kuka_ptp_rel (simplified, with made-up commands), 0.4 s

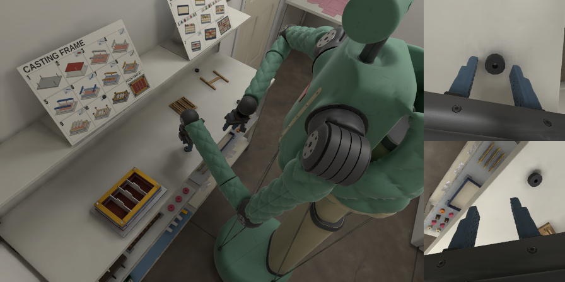R joints 32 63 -86 139 18 -82 -45, 385 -254 932, 28 -8 -96, 76 63 17, 45. L joints 8 -3 -38 98 2 -106 85, 563 -121 855, 0 0 -100, -73 69 0, 46. Torso joints 942. Base. Camera 308 741 2027, 10 -62 -78, -95 -29 12

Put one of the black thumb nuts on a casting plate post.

L: PTP_REL {A1 -0.30, A2 0.08, A3 0.03, A4 -1.15, A5 -0.15, A6 1.43, A7 -0.12}
